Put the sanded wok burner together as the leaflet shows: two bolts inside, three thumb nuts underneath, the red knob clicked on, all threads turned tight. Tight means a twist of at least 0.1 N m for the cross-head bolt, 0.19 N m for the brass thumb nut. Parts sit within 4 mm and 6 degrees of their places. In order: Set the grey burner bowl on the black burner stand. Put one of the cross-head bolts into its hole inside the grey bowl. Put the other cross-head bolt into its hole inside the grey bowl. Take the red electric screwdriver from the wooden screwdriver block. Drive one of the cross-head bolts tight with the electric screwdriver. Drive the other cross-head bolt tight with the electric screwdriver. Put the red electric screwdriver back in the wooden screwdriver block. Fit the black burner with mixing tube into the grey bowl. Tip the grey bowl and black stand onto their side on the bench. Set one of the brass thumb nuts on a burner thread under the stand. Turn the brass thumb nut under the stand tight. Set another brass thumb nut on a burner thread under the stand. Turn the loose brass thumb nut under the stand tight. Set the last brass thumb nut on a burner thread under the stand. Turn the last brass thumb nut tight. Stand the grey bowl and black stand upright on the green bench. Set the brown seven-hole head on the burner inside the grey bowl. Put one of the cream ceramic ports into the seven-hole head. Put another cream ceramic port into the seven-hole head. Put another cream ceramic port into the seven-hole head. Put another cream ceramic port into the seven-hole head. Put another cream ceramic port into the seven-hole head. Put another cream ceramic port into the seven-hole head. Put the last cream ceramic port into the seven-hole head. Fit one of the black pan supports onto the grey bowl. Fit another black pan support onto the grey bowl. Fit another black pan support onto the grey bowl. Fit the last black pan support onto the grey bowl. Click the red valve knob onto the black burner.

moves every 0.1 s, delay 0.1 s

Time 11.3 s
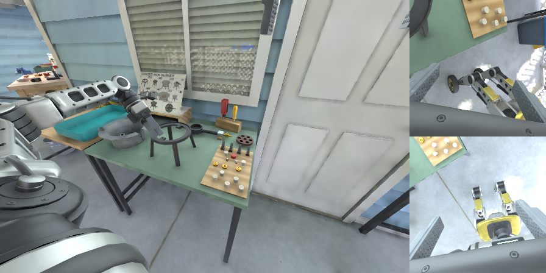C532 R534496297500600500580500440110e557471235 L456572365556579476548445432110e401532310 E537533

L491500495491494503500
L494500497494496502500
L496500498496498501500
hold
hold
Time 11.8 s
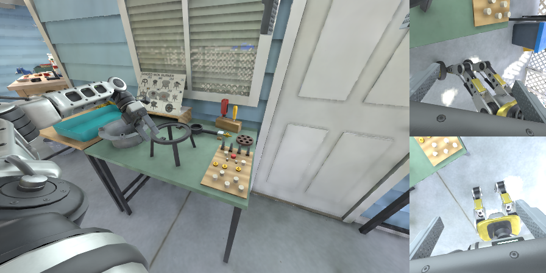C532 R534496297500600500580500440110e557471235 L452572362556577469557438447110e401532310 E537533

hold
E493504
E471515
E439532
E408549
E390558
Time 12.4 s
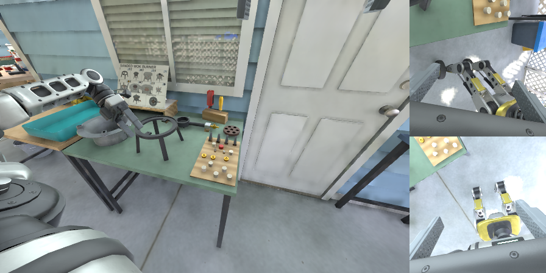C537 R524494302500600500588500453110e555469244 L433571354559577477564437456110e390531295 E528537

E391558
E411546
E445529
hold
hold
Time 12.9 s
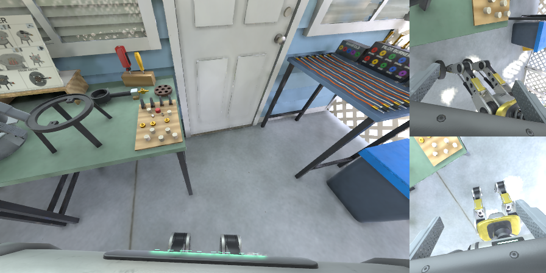C551 R488489306500600500600500498110e542465269 L383566311563577507577437490110e372526239 E501551

hold
hold
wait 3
B500500505
B500500512
B500500521
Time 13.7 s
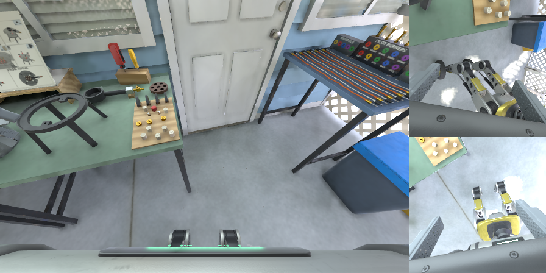C552 R487489306500600500600500500110e542464270 L382565309563577508578438491110e372526237 E500552

R499500500 L499500499 B500500529
B500500537
B500500544
B500500551
B500500558
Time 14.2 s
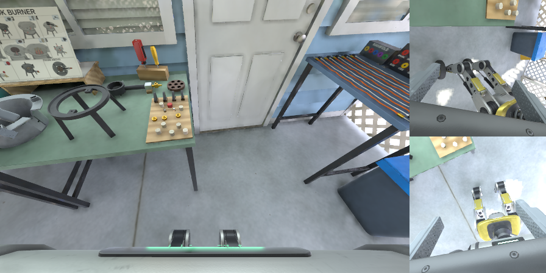C552 R487489306500600500600500500110e542464269 L382565309563577508578437491110e373526239 E500552

L499500499 B500500564
R499500499 B500500569
B500500573
B500500577
B500500580
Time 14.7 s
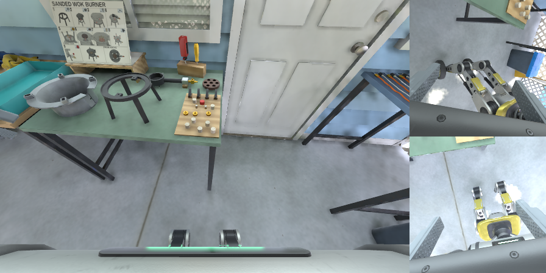C552 R487489306500600500600500500110e543464269 L382565308563577508578437491110e373525240 E500552

B500500582
B500500583
B500500584
B500500584
B500500583
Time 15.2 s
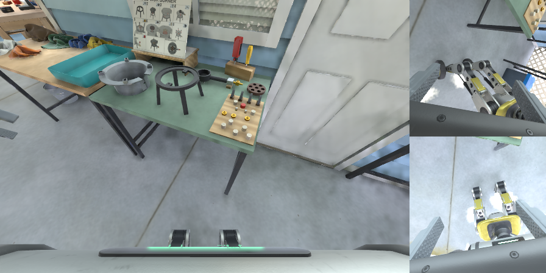C552 R487489306500600500600500500110e543464269 L382565308563577508578437491110e373525240 E500552

B500500581
B500500578
B500500574
B500500569
B500500564
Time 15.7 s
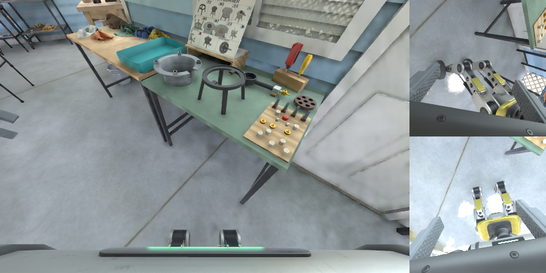C552 R487489306500600500600500500110e543465269 L382565308563577508578437491110e373525240 E500552

B500500559
B500500553
B500500546
L501500501 B500500538
R501500501 B500500531
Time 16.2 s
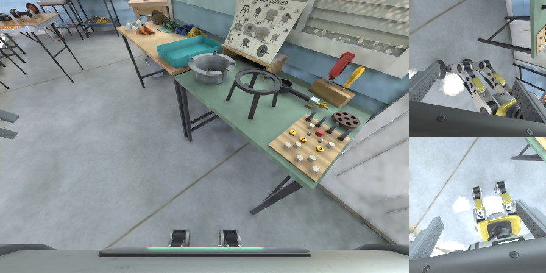C552 R487489306500600500600500500110e542464269 L382565308563577508578437491110e373525238 E500552

B500500523
B500500515
R501500500 L501500501
B504500501
B513500499
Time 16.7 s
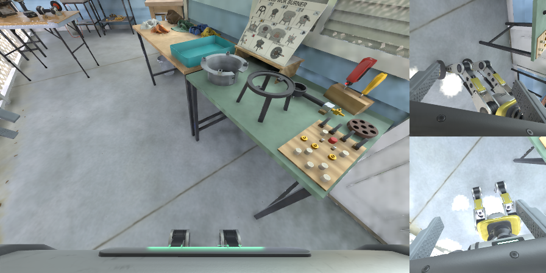C552 R487489306500600500600500500110e542464270 L382566309563577508578437491110e372526237 E500552

B523500500
B533500500
B542500500
R500500501 B550500500
B557500500
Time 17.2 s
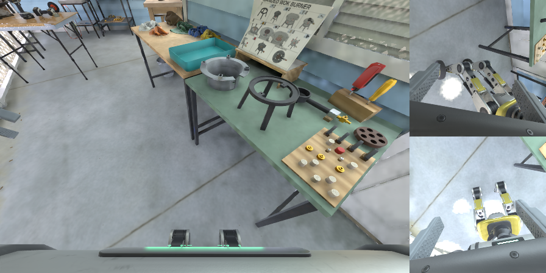C552 R487489306500600500600500500110e542464268 L382565309563577508578438491110e372526234 E500552

B562500500
B566500500
B568500500
B569500500
B568500500
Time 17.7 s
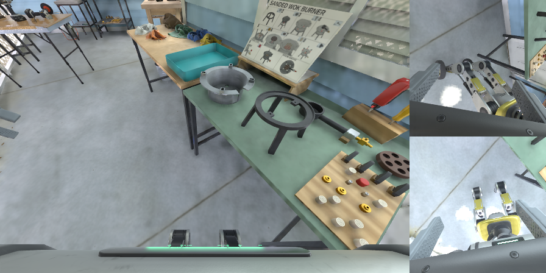C552 R487489306500600500600500500110e542464266 L382565309563577508578438491110e372526233 E500552

B567500500
B563500500
B558500500
B552500500
B545500500
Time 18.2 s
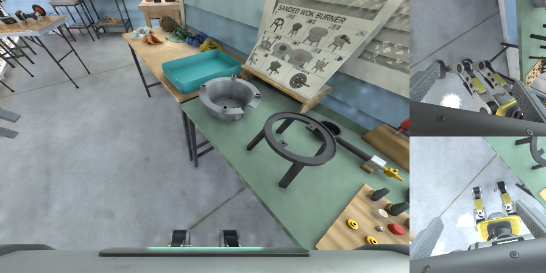C552 R487489306500600500600500500110e542464267 L382566309563577508578437492110e372526234 E500552

B536500500
B527500500
B517500500
B508500499
B503500495
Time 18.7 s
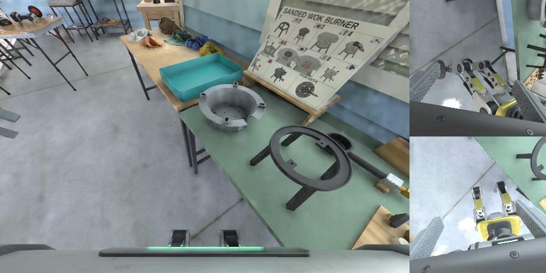C552 R487489306500600500600500500110e542464269 L382566309563577508578437492110e372526236 E500552

B503500487
B506500477
B509500467
B513499458
R501500500 L501500501 B515499450
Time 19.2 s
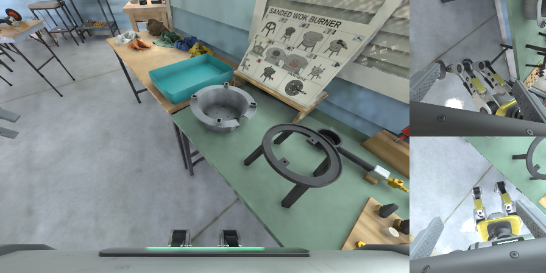C552 R487489306500600500600500500110e541464270 L382566309563577508578437491110e372526234 E500552

R502500501 B517499442
B519499435
B520499429
L501500501 B521499424
B522498421
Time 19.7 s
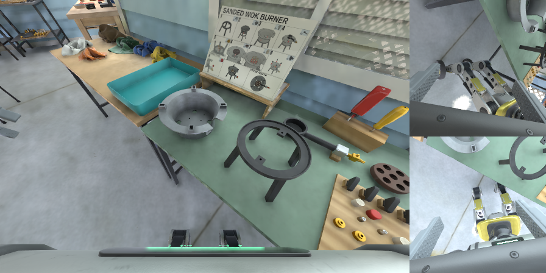C552 R487489306500600500600500500110e541464270 L382566309563577508578437491110e372526232 E500552

B523498419
B524498418
B523499419
B523499421
B522498423
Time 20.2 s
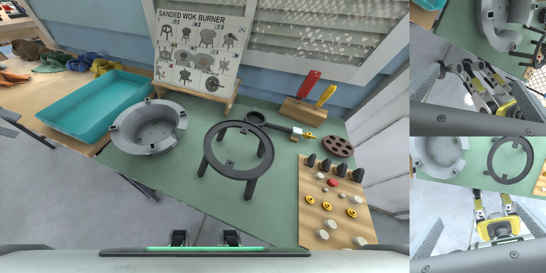C552 R487489306500600500600500500110e541464270 L382566309563577508578437492110e372526232 E500552

B521498427
B519499433
B517499440
B515499447
B512499455
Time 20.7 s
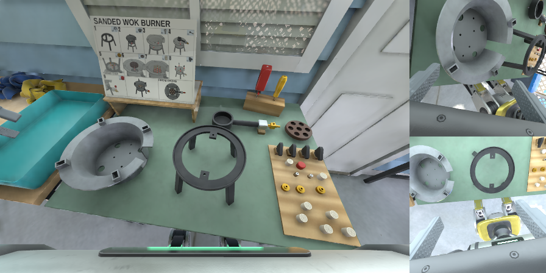C552 R487489306500600500600500500110e541464270 L382566309563577508578437491110e372526234 E500552

B510500464
R499500499 L499500499 B507500473
L498500499 B505500483
R499500499 L498500498
hold
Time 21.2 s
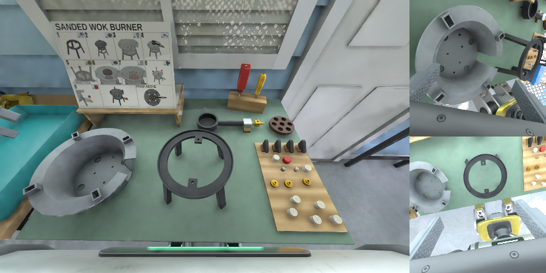C552 R487489306500600500600500500110e542464270 L382566309563577508578438491110e372526236 E500552

hold
L500500500
hold
hold
hold
R495513501499499502460e507503508 L496509495498499500460
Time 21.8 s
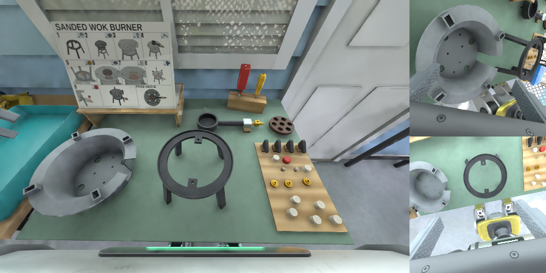C552 R487489306500600500600500500110e542464270 L382566309563577508578437491110e372526237 E500552

R488528503499498503460e513508518 L492519490494499500460
R481544505498497506460e517516530 L487530485489498500468
R476554505497496509487e518520533 L484537481484496499500
R474560505495496512500e517527535 L483540478482495499500
R473560504495495513500e513531535 L483539478483496499500
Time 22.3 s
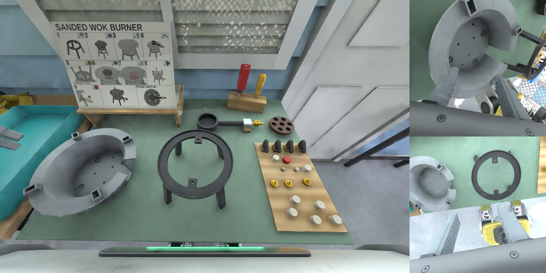C552 R480506308492600497600508504058e548470281 L377577303563577499577437504058e372528238 E500552

R473560504495494514500e510533532 L486532482487498500500
R473559504495493515500e508533528 L491522488492499500500
R473560504495493516500e505537527 L495511494
R473560505494494516500e502542526
R473559505494494516500e499547524
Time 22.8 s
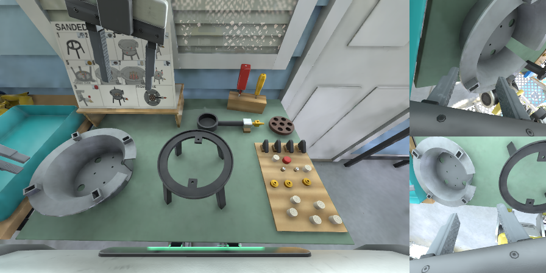C552 R465539310467593485593535513058e552488297 L371591295565575486576438520058e373534243 E500552

R474559504495493515500e496551521
R474559504496494514500e492553517
R474559505496495514500e489557513
R475559505496495512500e486558507
R477556505497495510500e482556501 Le501502500
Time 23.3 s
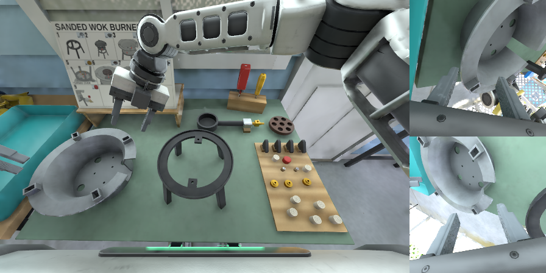C552 R451570312446579471578560518058e549516308 L371591295564575486576438519058e373534243 E500552

R481545504498497507500e481544498
R486532502499499505500e487530496
R493517501
R498505501500500501500
hold
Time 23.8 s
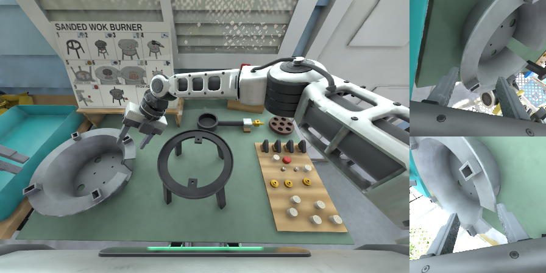C552 R442591313439571465569570519058e542536307 L371591295564575486576438519058e373534243 E500552

hold
hold
R500500500
R499506499 L502506499
R496517498 L504517498
R492525495 L507526497
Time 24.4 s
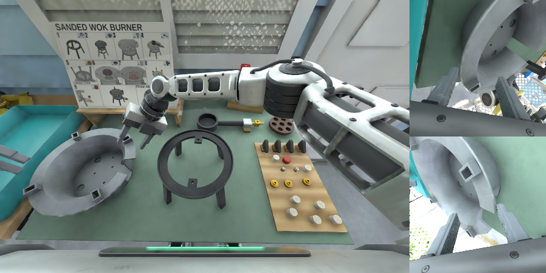C552 R442592313438571465569570519058e541537307 L371592295565575487576438519058e373534243 E500552

R488527493 L511528497
R486524492 L515525497
R485521491 L516521496
R489514493 L512515498
R494506497 L506507499
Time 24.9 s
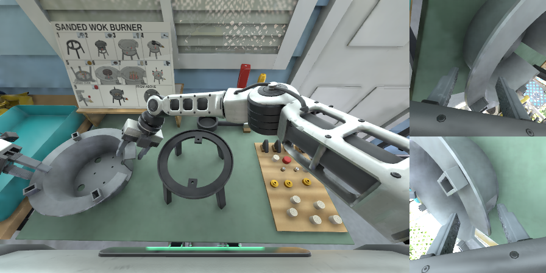C552 R436605309439571465569570519058e534546303 L377605293565575486576438519058e373536242 E500552

R499501500
hold
R500500500500500500460 L499499500500500500460
R500500500500500500460 L499499500500500500460
R500500500500500500460 L500500500500500500460
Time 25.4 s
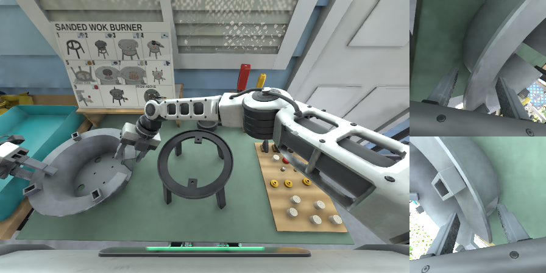C552 R434606309438571465569570519046e533547302 L379607293565575486576438520046e373536242 E500552

R501500500500500499490 L498501500500499501490
R501501500500500499490 L499501500500499501490
R501501500500500499490 L498501500500500501490
L498501500499500501500
hold
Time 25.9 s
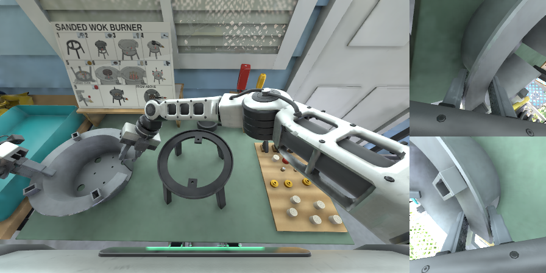C552 R434606309438570465568570519031e532547302 L379607293565575487576437519033e373536242 E500552

hold
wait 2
R501490500 L498491500
R501480500 L499481500
R504469500 L501469500
R508459501 L506459501
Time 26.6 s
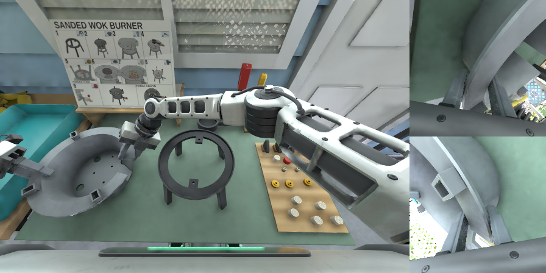C552 R435604308439571464569570519031e535546302 L380605292566574485575437520033e374535240 E500552

R518451500 L515456500
R526451501 L521450500
R530453500501500499500e532464510 L526449500
R532455499e531464508 L528452499
R533456499e532470504 L530456499
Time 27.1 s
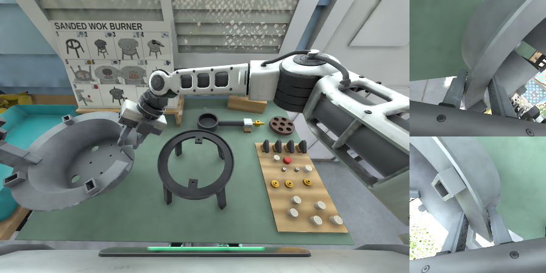C552 R445584308438570465569570519031e547534307 L389584292565574486575437520033e373523234 E500552

R534457499e534471501 L531458499
R537460500e532476500 L535460499
R540464499e536479497 L538464499
R543469499e537483495 L541470499
R545475499e539485492 L543476499
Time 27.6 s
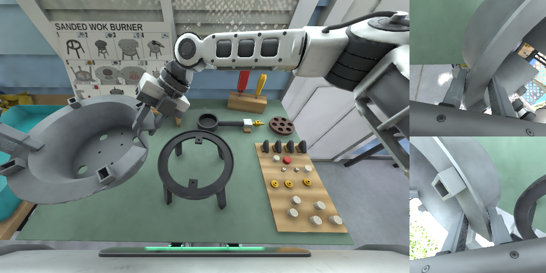C552 R464567308438570465569570519031e566523308 L408567292565575486576438520033e374514228 E500552

R547480499e541488489 L545481499
R548485499e540492487 L547485499
R549490498e541495484 L547489498
R548492499e537497483 L547491498
R548493498e535497481 L547493498
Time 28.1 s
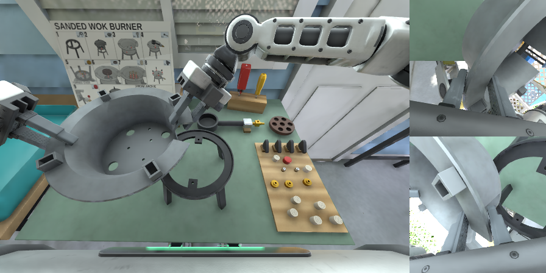C552 R488562307438570464569570519031e588520302 L432562292565575486576438520033e374516230 E500552

R547494499e534498479 L546494499
R543495499e530499479 L542495499
R539497499e526501480 L538497499
R536498499e522500481 L535498499
R535499498e521499480 L534498499
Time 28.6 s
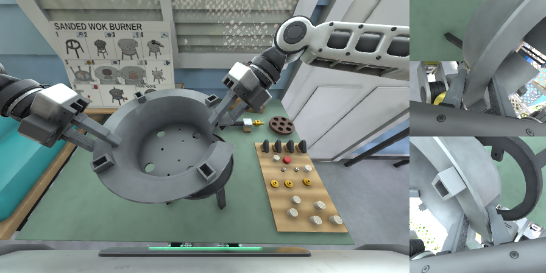C552 R511563307438570464569570519031e606522291 L455564291565575486576438520033e373533243 E500552

R532499498e517499482 L531498499
R527498499e514500485 L526497499e511521527
R516496499e507499492 L515496500e507510517
Re502497498 Le503503508
hold
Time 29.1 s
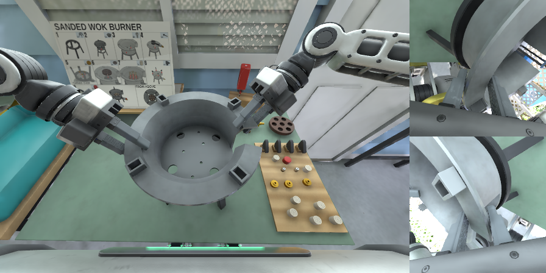C552 R524565307438570464569570519031e615524282 L468565291565575486576438520033e378546256 E500552

hold
R499501498499500499500 L498499498499499502500
R498508497498500499500 L497504497498499502500
R498509498498500499500 L497506497498499502500
R498504499e496500504 L498503499
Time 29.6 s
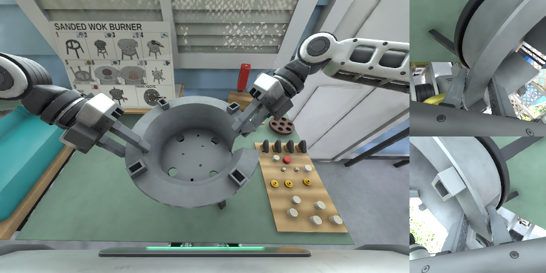C552 R524568306438569462568571517031e615526282 L467568290564575484576439521033e378546255 E500552

R499502499e498498502 L499502499500500501500e500501500
R500502499e498498502 L499502499
Re498497502 L499499500
hold
hold
R498505498501500499527 L501505499500500501525
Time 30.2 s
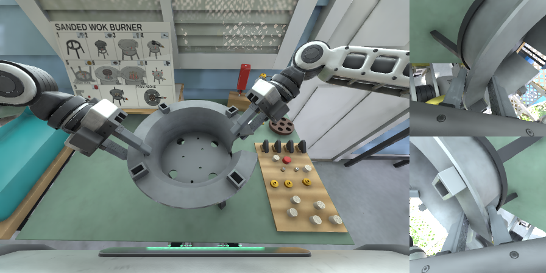C552 R523571307438568462568571517031e614527283 L467570291565575484576439522033e378547254 E500552

hold
L499505499
hold
hold
L500500500500500501500
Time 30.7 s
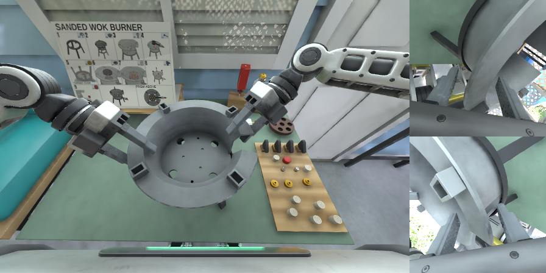C552 R523572306438569463568571518058e614527284 L467572291564575484576439522058e378547255 E500552

R505495503 L496495501
R513486508 L489487502
R519481511500501500465 L484481504
R522482509500501499500 L482478504
R530490506502502496500e511492485 L483475504
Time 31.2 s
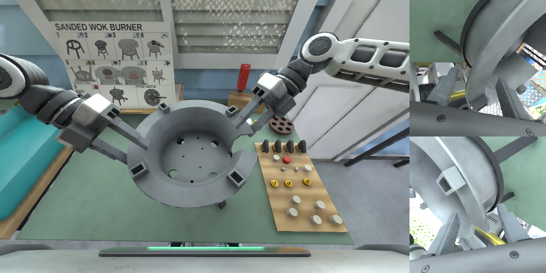C552 R527567309438569463569571517046e616525282 L464567292564575484577440522058e377544254 E500552

R542500501505504491500e518493474 L485470504500500499500
R552513497509508485500e523495463 L487469504
R558525495512510480500e523499458 L489472503e500493504
R558534495514512477500 L493480501
R555543495515513475500 L497491500
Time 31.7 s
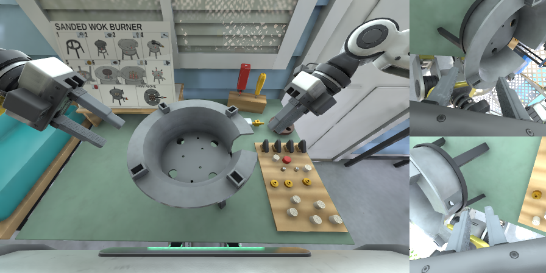C552 R551570310451584479583553517023e625523267 L456552294564575485576439522058e375539253 E500552

R547550495516513475500
R539556495515513476500
R530557496513511479500
R521556497510508483500
R512549499507505489500
